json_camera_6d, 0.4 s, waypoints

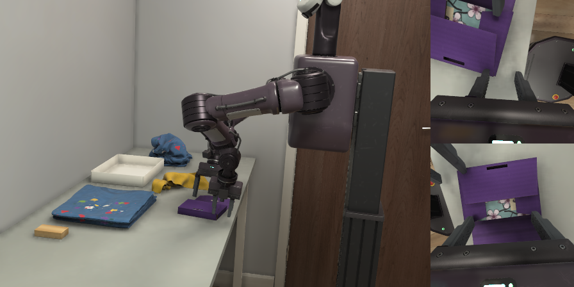R -25 197 1862, -20 97 -17, -92 -13 36, 100. L 23 239 1742, -13 90 41, 98 19 -11, 44. Base. Camera 636, 5 -98 -21
{"right": {"position": [-0.025, 0.197, 1.862], "rotation": [-0.326, -0.226, -0.918, -0.924, -0.128, 0.359], "gripper": 0.100}, "left": {"position": [0.023, 0.239, 1.742], "rotation": [0.175, -0.391, 0.904, 0.977, 0.186, -0.109], "gripper": 0.044}, "base": [0.000, 0.000, 0.000]}

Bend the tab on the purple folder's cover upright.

{"right": {"position": [0.035, 0.181, 1.940], "rotation": [-0.643, -0.008, -0.766, -0.752, -0.182, 0.634], "gripper": 0.086}, "left": {"position": [0.023, 0.245, 1.743], "rotation": [0.172, -0.388, 0.906, 0.978, 0.175, -0.111], "gripper": 0.044}, "base": [0.000, 0.000, 0.000]}
